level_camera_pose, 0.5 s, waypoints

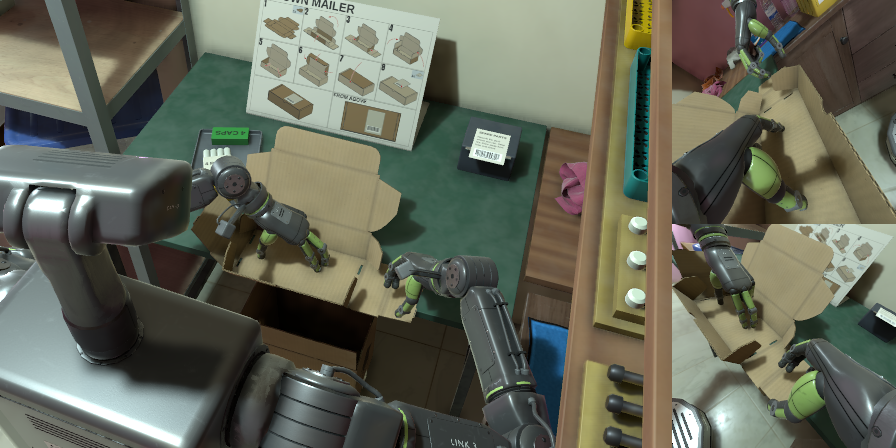R 131 1005 716, -35 94 -7, -14 2 99, 50, tips 15 14 125, 24 79 125, 6 80 126, -10 40 66, -21 39 60. L -72 1040 829, 1 100 1, -98 1 20, 96, tips 14 10 123, 24 -106 124, 6 -117 123, -10 -40 66, -21 -39 60. Base. Camera 1889, 1 75 66, 100 -2 0
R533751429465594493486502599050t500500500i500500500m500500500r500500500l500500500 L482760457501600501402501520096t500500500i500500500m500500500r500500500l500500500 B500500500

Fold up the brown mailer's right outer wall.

Rm501500500r500500499l501500499 L480765457499600500402499520091t501496501m500523504r500500501l501501500
